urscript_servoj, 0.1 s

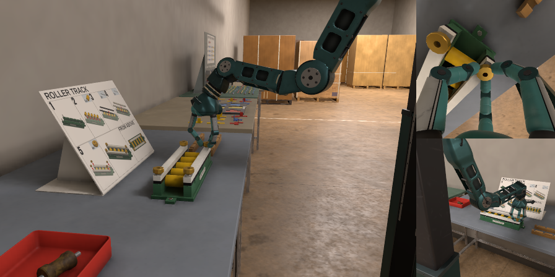R joints 28 18 83 21 -67 147, 503 -183 77, -1 1 -100, -100 -4 1, 21, tips 0 -19 151, 16 9 151, -16 9 151. Torso joints 826. Base. Camera 442 895 349, 5 -97 -23, -100 -5 0
servoj([0.4873, 0.3090, 1.4433, 0.3648, -1.1636, 2.5743])
rq_move(219)
set_thumb([0.000, -0.019, 0.151])
set_index([0.016, 0.009, 0.151])
set_middle([-0.016, 0.009, 0.151])
set_torso([0.826])
set_base([0.000, 0.000, 0.0000])

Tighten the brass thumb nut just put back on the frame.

servoj([0.4484, 0.2814, 1.4881, 0.1911, -1.0951, 2.8453])
rq_move(244)
set_thumb([0.000, -0.006, 0.145])
set_index([0.001, 0.000, 0.142])
set_middle([0.001, -0.002, 0.142])
set_base([0.000, 0.000, -0.0001])
